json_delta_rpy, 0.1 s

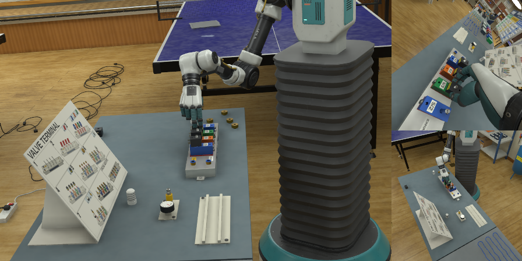R 516 -249 93, 1 0 -100, 86 51 1, 23, tips 15 28 124, 24 66 126, 6 66 126, -10 43 56, -22 42 51. Base. Camera 2030 822 795, -76 -54 -36, -55 83 -9

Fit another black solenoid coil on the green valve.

{"arm": {"grip": 0.30, "thumb": {"thumb_x": -0.1, "thumb_y": -2.6, "thumb_z": 0.1}, "index": {"index_x": 0.4, "index_y": 2.5, "index_z": 0.1}, "middle": {"middle_x": 0.1, "middle_y": 2.4, "middle_z": 0.2}}}
